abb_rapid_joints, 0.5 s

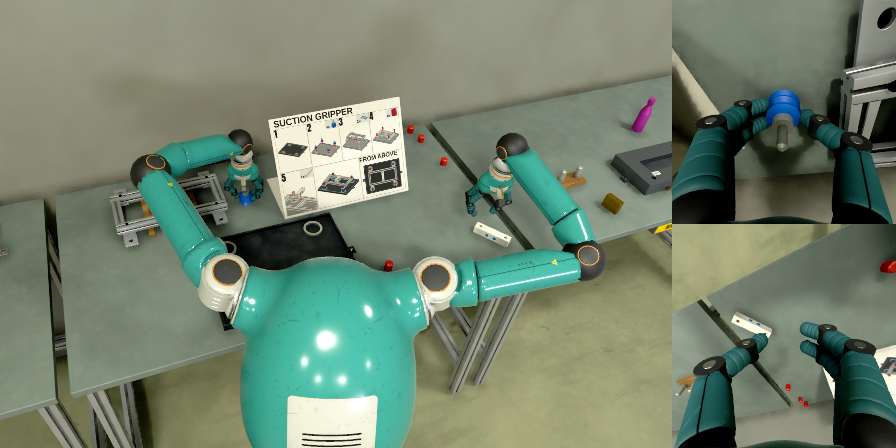R joints 137 118 -84 118 110 -101 -59, 378 -419 201, 14 1 -99, 0 100 1, 35, tips 0 -27 146, 12 25 146, -12 26 147. L joints 126 69 -104 92 -80 67 141, 597 239 32, 17 0 -99, -7 100 -1, 32, tips 0 25 146, 12 -23 147, -12 -24 147. Torso joints 389. Base. Camera -697 72 1242, 69 -6 -72, -3 -100 6
T_ROB_R: MoveAbsJ [136.8,118.1,-84.3,118.0,110.5,-101.0,-58.8], vmax, fine, tool0;
T_ROB_R: g_MoveTo 35.2;
T_ROB_R: Set_thumb [0.0,-26.7,145.7];
T_ROB_R: Set_index [11.5,25.3,146.3];
T_ROB_R: Set_middle [-11.5,25.8,146.7];
T_ROB_L: MoveAbsJ [126.1,69.0,-103.7,92.2,-79.6,67.1,141.1], vmax, fine, tool0;
T_ROB_L: g_MoveTo 31.6;
T_ROB_L: Set_thumb [0.0,25.0,145.7];
T_ROB_L: Set_index [11.5,-23.5,146.8];
T_ROB_L: Set_middle [-11.5,-24.1,146.9];
Set_torso [389.4];
Set_base [0.0,0.0,0.0];

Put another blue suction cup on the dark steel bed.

T_ROB_R: MoveAbsJ [136.8,118.2,-84.3,118.0,110.5,-101.0,-58.9], vmax, fine, tool0;
T_ROB_R: Set_thumb [0.0,-26.1,145.9];
T_ROB_R: Set_index [11.5,26.0,146.2];
T_ROB_R: Set_middle [-11.5,26.0,146.6];
T_ROB_L: MoveAbsJ [128.6,69.6,-102.4,92.5,-78.0,70.4,140.5], vmax, fine, tool0;
T_ROB_L: g_MoveTo 15.9;
T_ROB_L: Set_thumb [0.0,13.0,142.7];
T_ROB_L: Set_index [11.5,-15.5,144.9];
T_ROB_L: Set_middle [-11.5,-15.1,144.9];
